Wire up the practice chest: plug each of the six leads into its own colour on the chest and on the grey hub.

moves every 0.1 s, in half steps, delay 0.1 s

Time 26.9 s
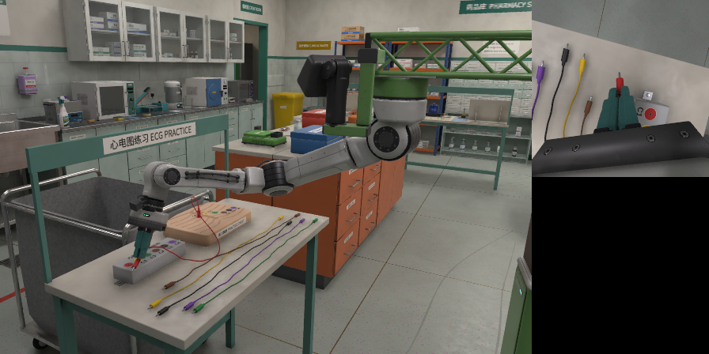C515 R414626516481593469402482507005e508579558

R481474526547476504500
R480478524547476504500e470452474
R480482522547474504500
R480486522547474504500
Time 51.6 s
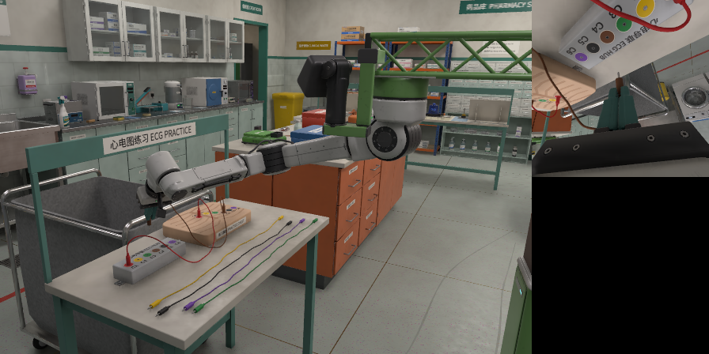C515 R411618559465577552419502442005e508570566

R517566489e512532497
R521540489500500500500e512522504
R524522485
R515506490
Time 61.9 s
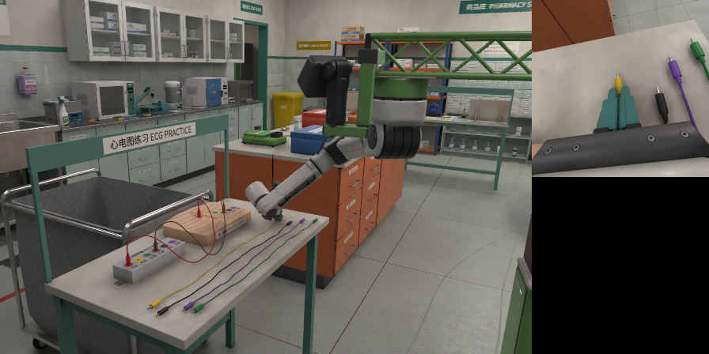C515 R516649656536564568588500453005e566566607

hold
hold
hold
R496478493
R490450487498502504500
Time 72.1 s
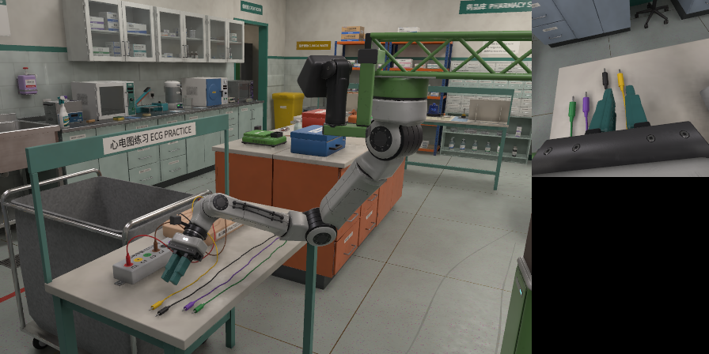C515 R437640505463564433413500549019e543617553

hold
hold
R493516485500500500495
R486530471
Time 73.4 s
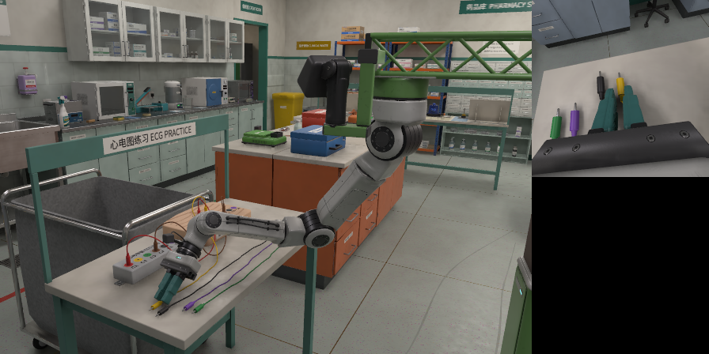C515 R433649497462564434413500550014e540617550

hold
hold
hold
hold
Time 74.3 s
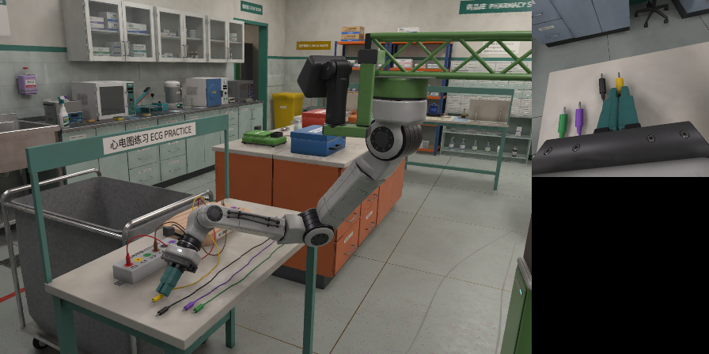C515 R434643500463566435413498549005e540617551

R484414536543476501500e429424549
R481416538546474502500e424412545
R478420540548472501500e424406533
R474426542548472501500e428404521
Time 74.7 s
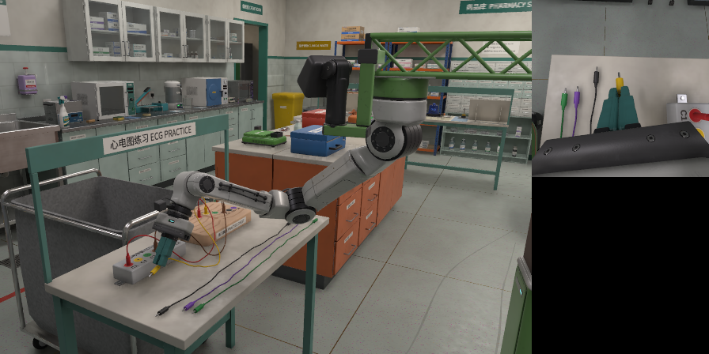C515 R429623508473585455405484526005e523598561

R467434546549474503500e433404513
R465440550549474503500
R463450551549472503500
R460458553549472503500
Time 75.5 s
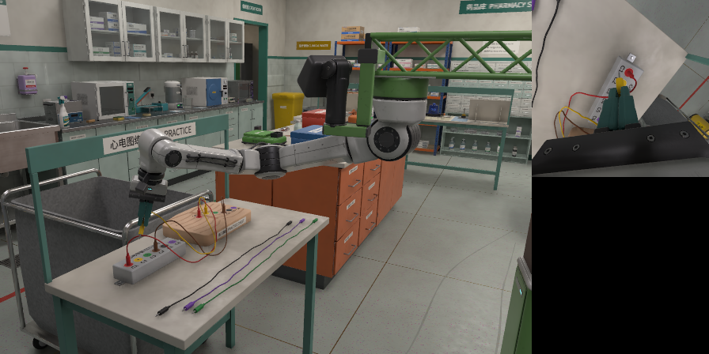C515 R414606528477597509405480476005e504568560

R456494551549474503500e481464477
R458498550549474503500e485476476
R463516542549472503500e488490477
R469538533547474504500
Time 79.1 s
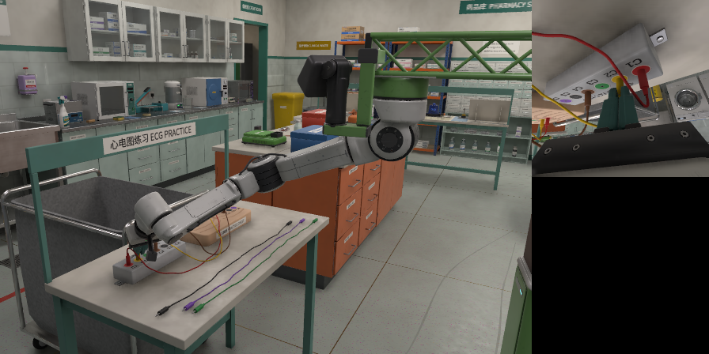C515 R407634539462575554419502441005e502575549

hold
R504514502
R503506501
R500500500
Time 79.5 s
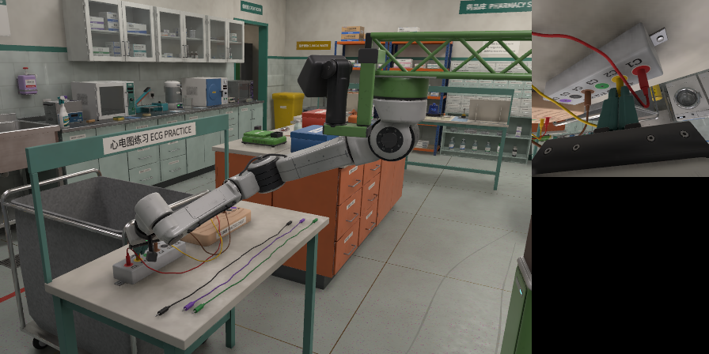C515 R407634539462576554419502441005e502575549

R500496500
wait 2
R500496500500500500510
R500496500500500500509
hold
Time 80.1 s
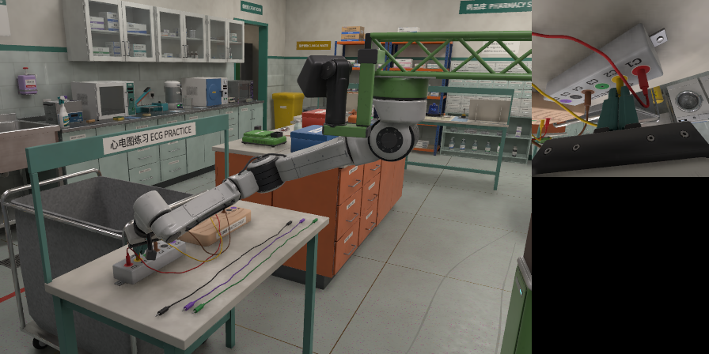C515 R407633539464577553419503441005e502574549

hold
hold
hold
R504488495e499490506
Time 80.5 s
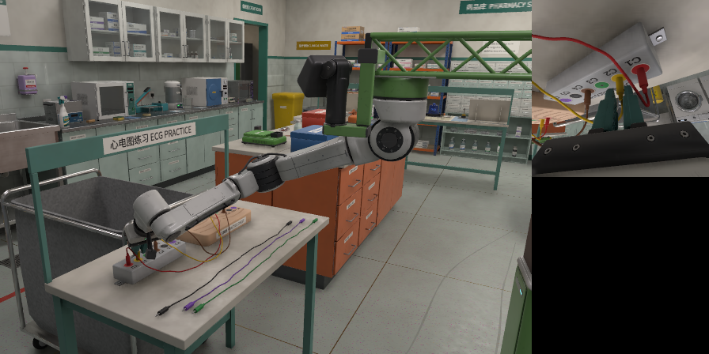C515 R407633539464577553419503441014e502574549

R510466486e495482510
R515446479490504499500e498478520
R519438474474510500500e501478528
R519436474460516499500
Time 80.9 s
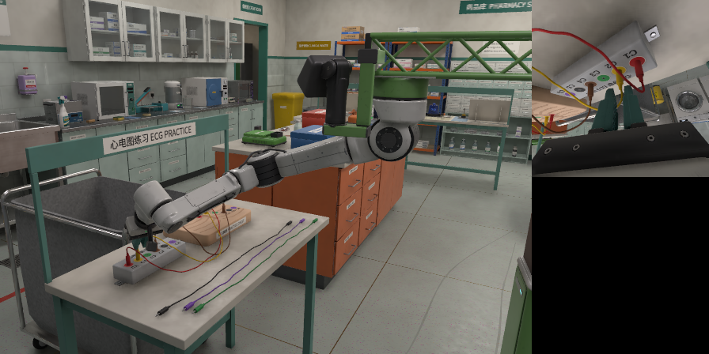C515 R409623535466581547417498444014e502570553

R521444473451516500500
R523452472449516501500
R529458470448516504500e525510544
R538468462450520507503
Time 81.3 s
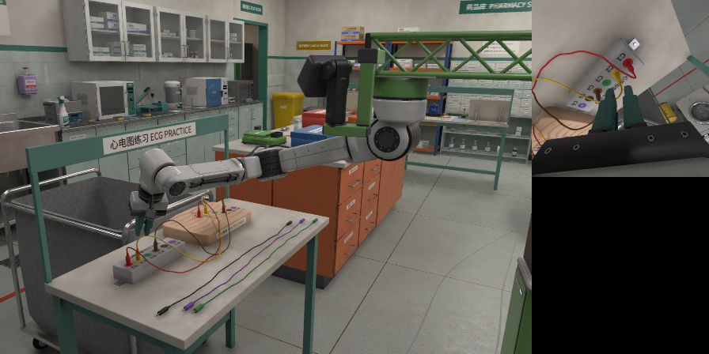C515 R413614530469592523412481456014e505570559

R552488456454526510500
R563508446460534508505
R569520445468542506500e542572502
R569530445471544499500e537568491
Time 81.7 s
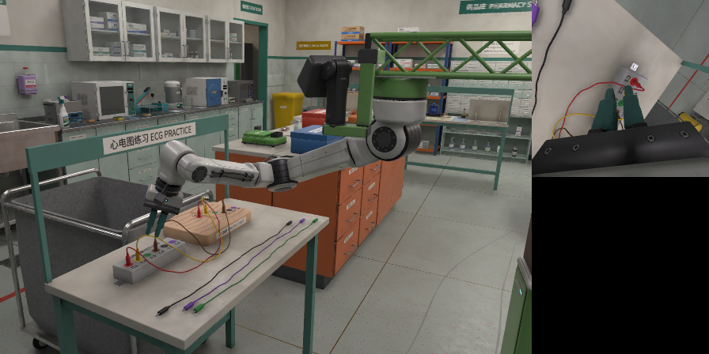C515 R425612520465594501408465484019e513580566

R566536447468542494500e537568484
R560536453463534490500e543570482
R553534460456526490500e551568487
R541536467451520490500e559568489
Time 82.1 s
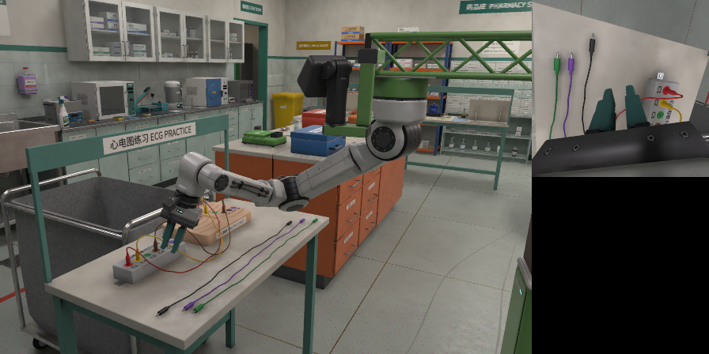C515 R438619510467594487406470518019e521594563

R530536469449514494500e563566487
R521538473447512495500e567564482
R512542478447510498500e567562475
R504548481448512499500e564558470
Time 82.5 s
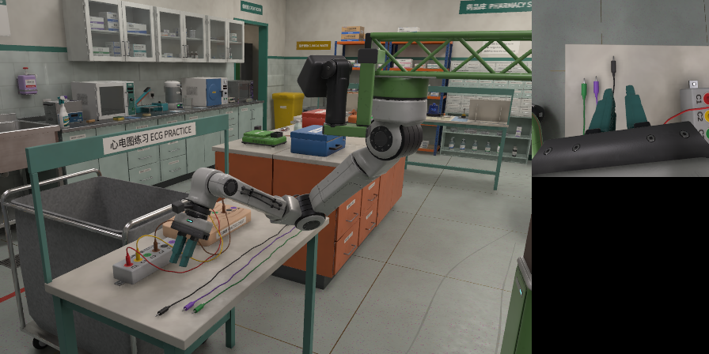C515 R444629503468582453409487539019e538611559

R499550479451514500500
R496548482460512499500
R493542485474508500500
R494530490488506500500
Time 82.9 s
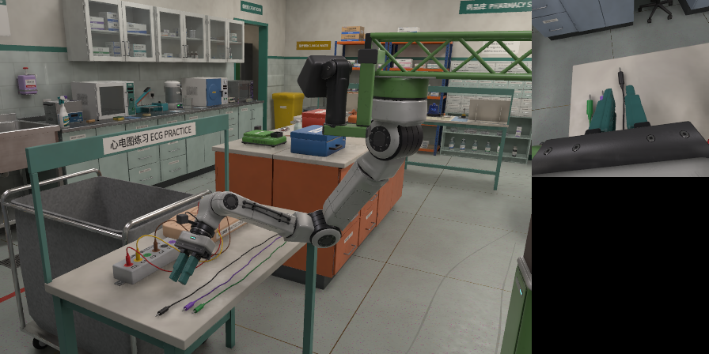C515 R444638500464567435412499548019e546619553

R497514495
hold
hold
hold
R492514484498500501500
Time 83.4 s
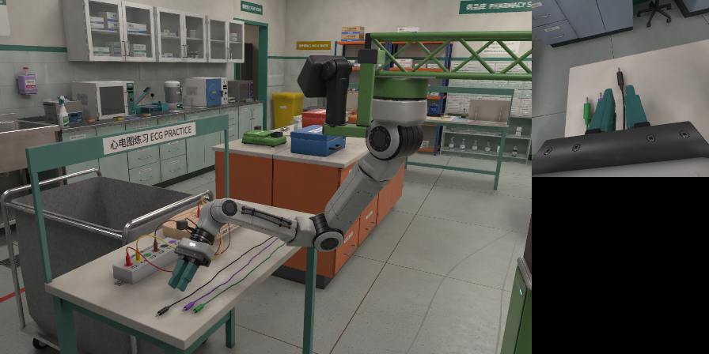C515 R443640499463565434413500549019e548621551

R484528470
R481536465
R483532473501500502500
R490526480
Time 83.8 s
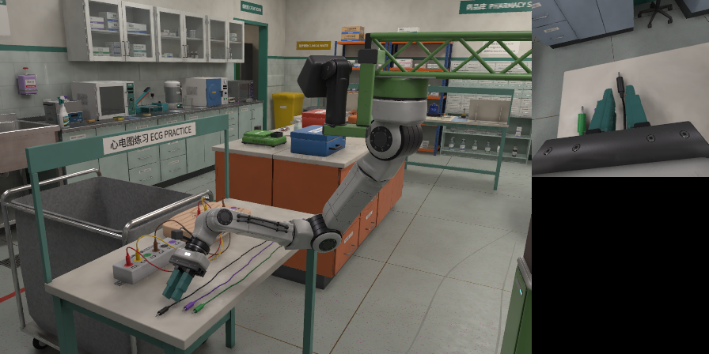C515 R439647493462564433413500549019e545620548

R495520489
R498510497
hold
hold
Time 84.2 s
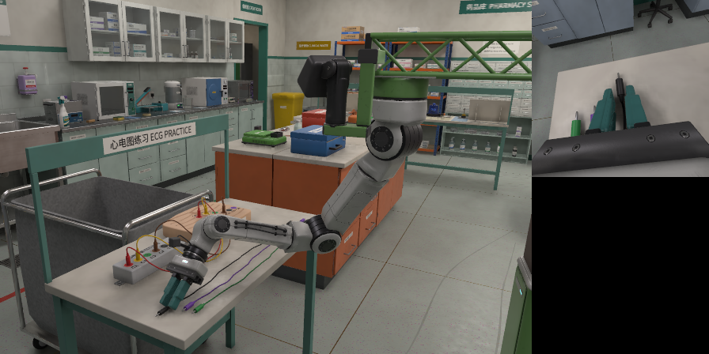C515 R439649491462564433413500549019e545621547

R500502500500500500481
hold
hold
hold
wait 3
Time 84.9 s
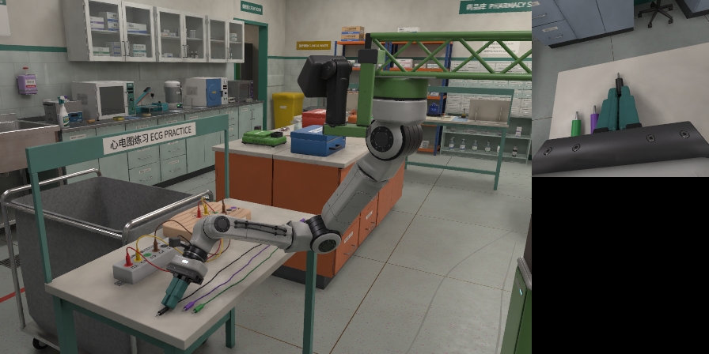C515 R439649491462564433413500549005e545621547

hold
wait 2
R503478508e497494514
R503450517506498501500
R500420531517490501500
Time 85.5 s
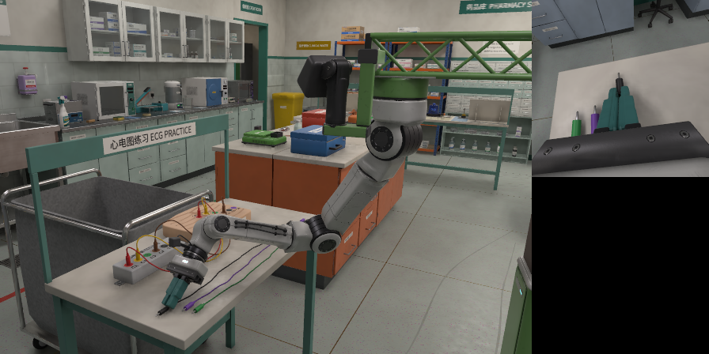C515 R439648492462564433413500549005e545620548

R497406540532482502500
R490398551543476501500e426420563
R485400559548474501500e420404564
R481408568548472501500e422398556
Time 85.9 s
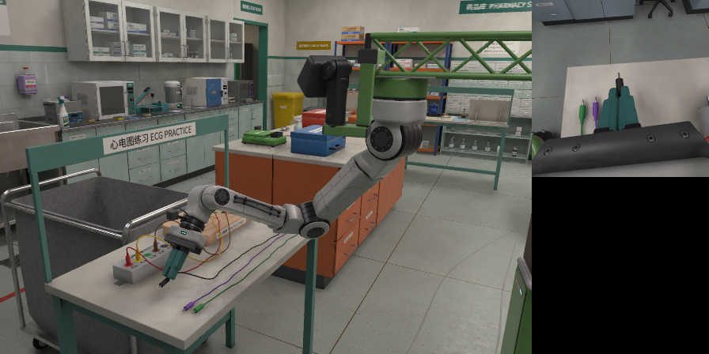C515 R438627502469579446407488535005e531605561

R478418575548472501500e431398545
R475432581549472503500e442402536
R473446585549472503500e452408530
R469464590549474503500e462418522
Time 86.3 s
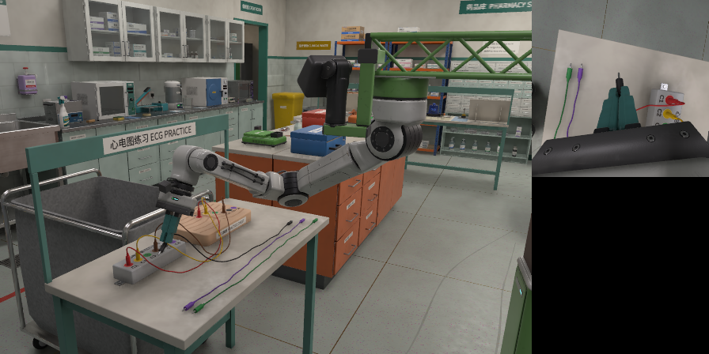C515 R433611518476593471403478510005e519584569

R467476591549474503500e470428516
R466484589549474503500
R468488588550474502500
R468490588552472503500
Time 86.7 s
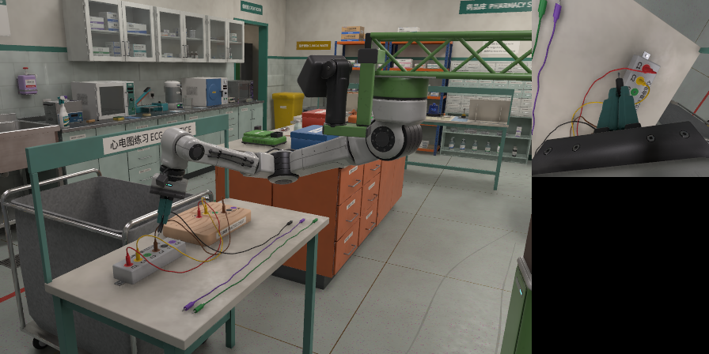C515 R427607534478597497403478486005e514574572

R470492587550472504500
R471494586549474503500e498466513
R470498585549474503500e498466513
R473512578549472503500e502482511
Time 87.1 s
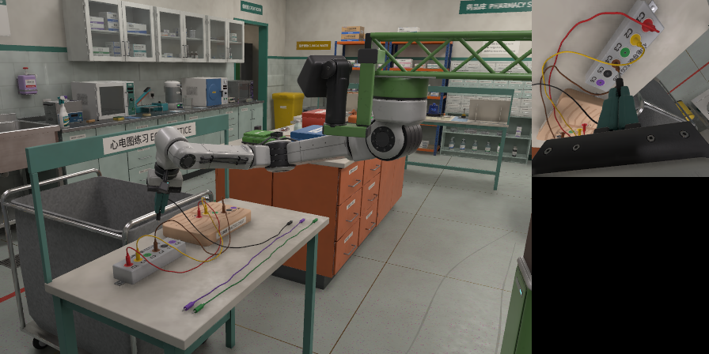C515 R420605553474593527409486460005e512565573

R478534568547474504500e508502509
R486570542535480504500e509530499
R495596515523488502500e507544489
R507592496510494501500e509546488
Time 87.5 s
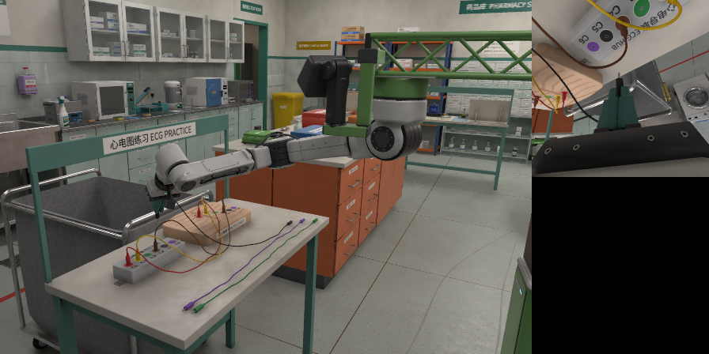C515 R415615567465579551419501442005e513568574

R517568489e511536495
R523540488
R524522485
R515508490
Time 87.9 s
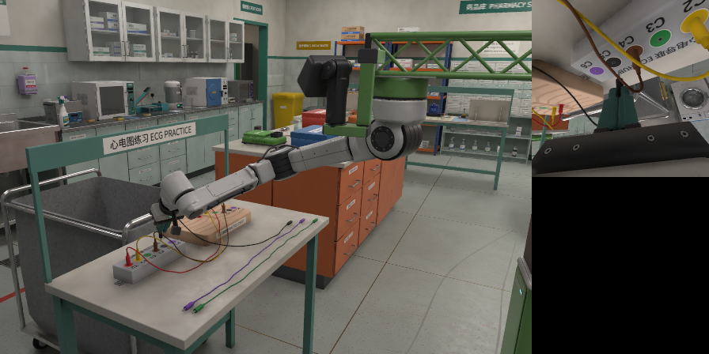C515 R418628565463577552420503440005e515573573

hold
hold
hold
hold
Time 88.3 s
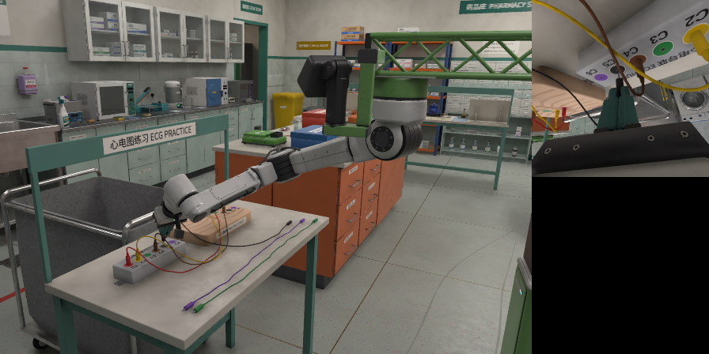C515 R420629564464577552420502441005e516574574

hold
hold
R501502502502500499500
R501504502
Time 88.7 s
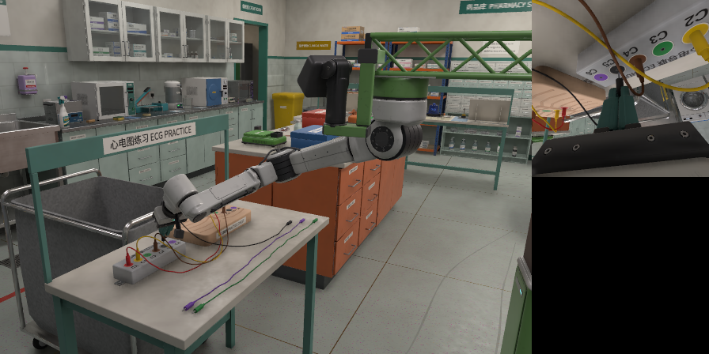C515 R420629564464577552420502441005e516574574

R503508501502500499500
R502510499
R500512500
R500512500
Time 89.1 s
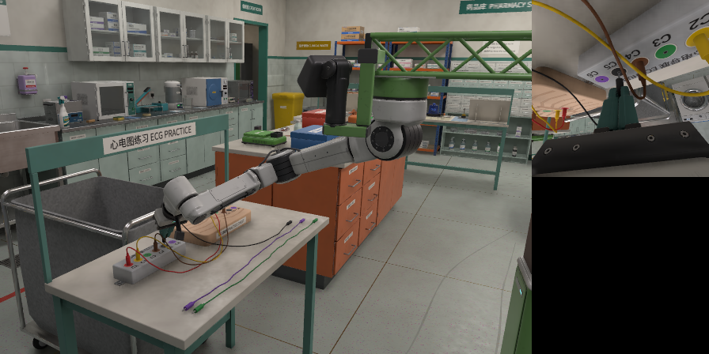C515 R420631564464577553420504441005e516575573

R503514501
R503518501
R504518500
R504520500
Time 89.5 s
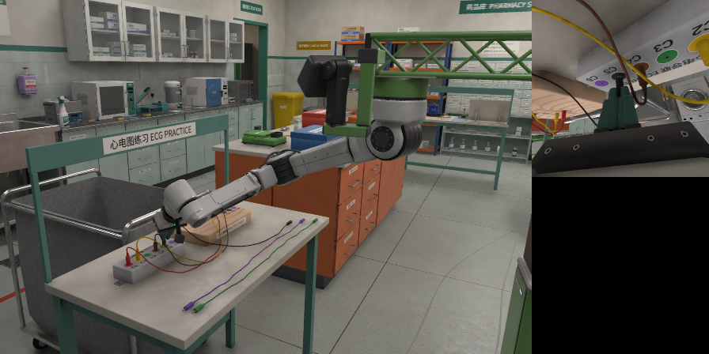C515 R420632564464576553420503441005e516576573

R507526500
R507528500
hold
hold
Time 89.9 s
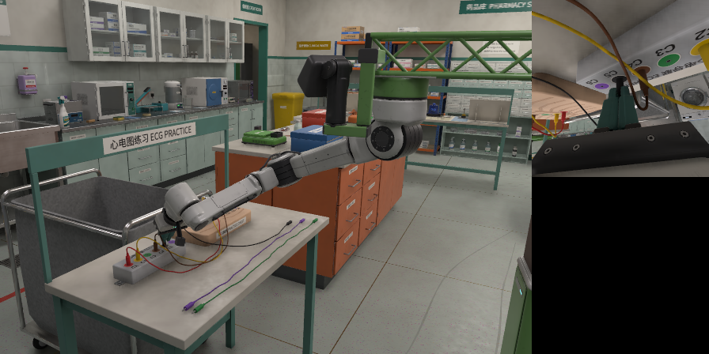C515 R420634564462575554420503440005e517577572

R504514500e497496499
R502504499
R500500500
R500496500
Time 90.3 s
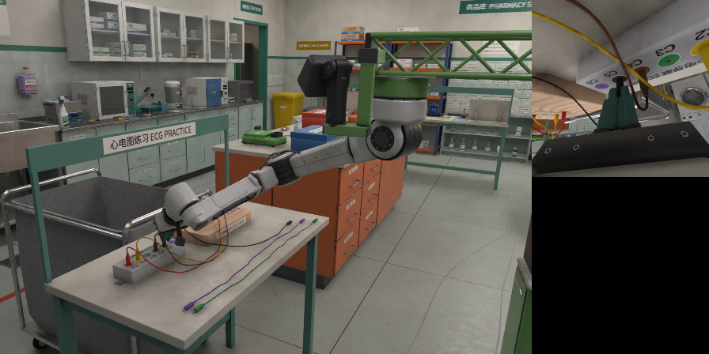C515 R420634564463576554420503440005e516576573

hold
hold
R500496500500500500510
R500496500500500500509
hold
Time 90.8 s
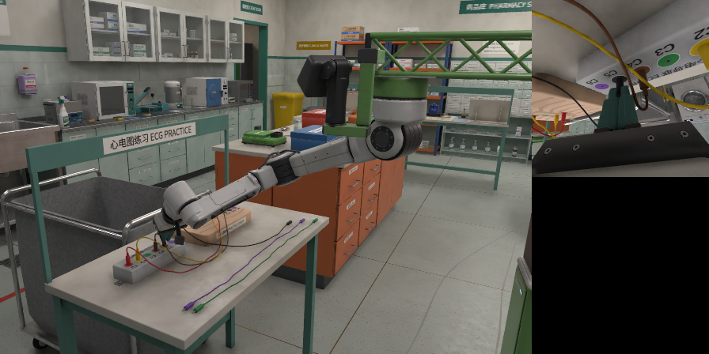C515 R420634564464577553420504440005e516576573

hold
hold
hold
R504488495
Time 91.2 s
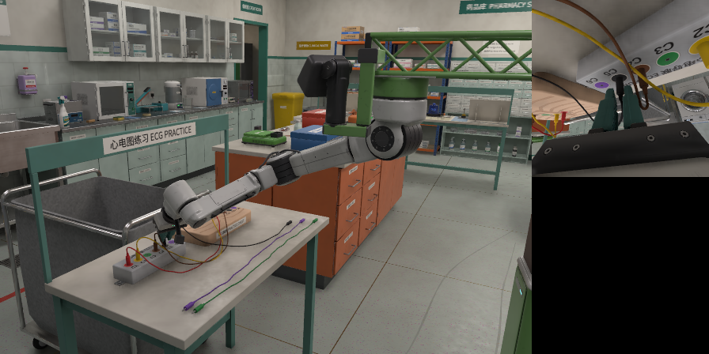C515 R420633564464577553420504440014e516576573

R510466486
R518440477500494493500e498470515
R526418470499482479500e492448521
R541412479495472470500e507440538
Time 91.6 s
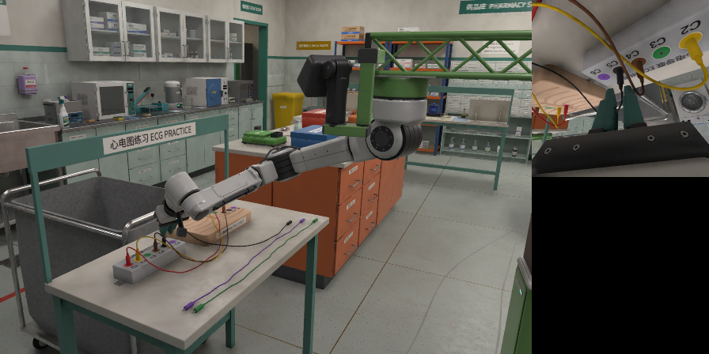C515 R423625561465578552422506438014e516573574

R562424501491464466500e531446558
R580446530489460467500e558458575
R588472554488456470500e582470583
R590492569489452474503e601482583
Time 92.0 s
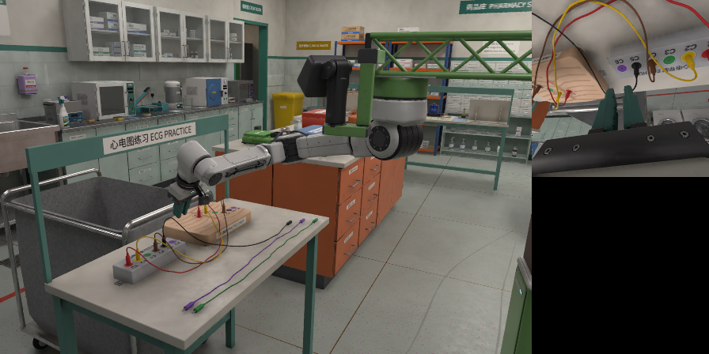C515 R439610565473589536448518417014e527561590

R592502577487450480500e615488579
R594504578493450485500e622488570
R594504578498450489500e624488559
R594506576504452491500e624486548
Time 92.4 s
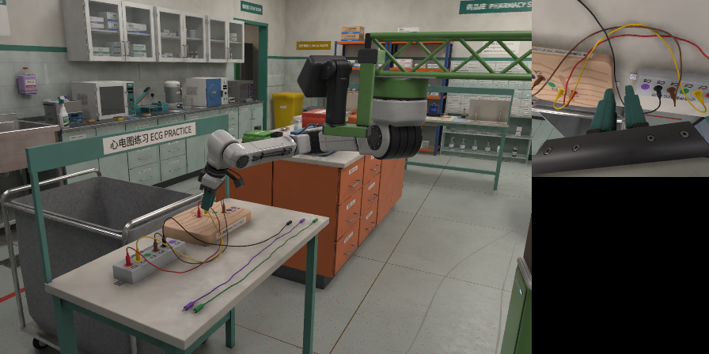C515 R458611580472594522483518403017e552559605

R596508579510452489500e618476538
R594510578517454485500e601470526
R592514577522456479500e584464518
R588516573525462472503e560456512
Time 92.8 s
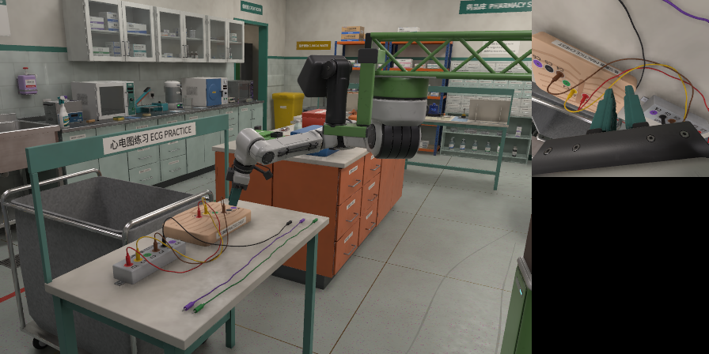C515 R478613597475594523518528406017e574553611

R583516569526466465500e536448508
R574516562524472459500e508448505
R568516557525476456500e489454502
R564520554524478455500e482462502
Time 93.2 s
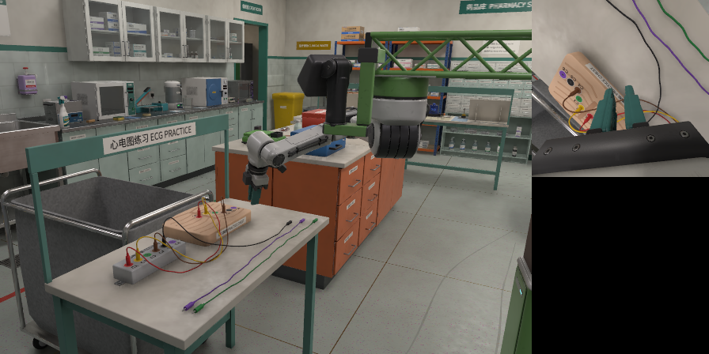C515 R492616609492594534544534417018e578545612

R563518552521480454500e475468497
R562518551520482452500e466472495
R559522550520482452500
R558530548520480452500
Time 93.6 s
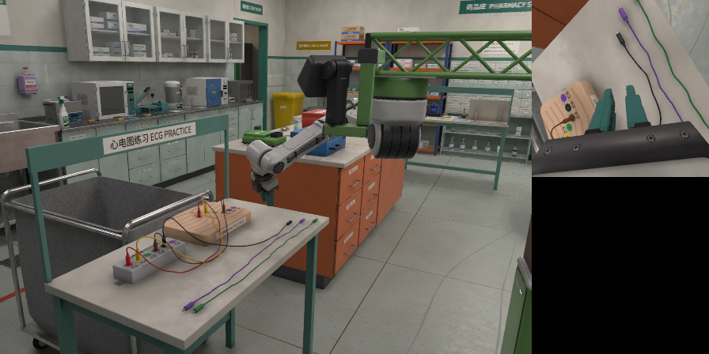C515 R505621620516586549566527430020e574538612

R555536551518480453500
R550552547515480453500
R539566540511478458500
R526564531508480467500e461536491
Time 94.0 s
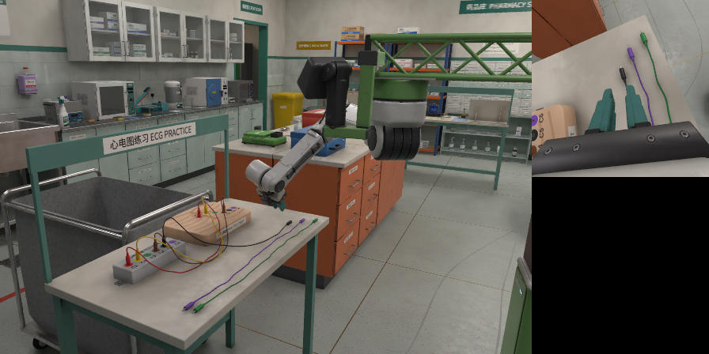C515 R517632631536568563583507445020e564542610

R515552521504486481500e480536494
R507534512e496534498
R505518504499498498500e510522501
Re503506501
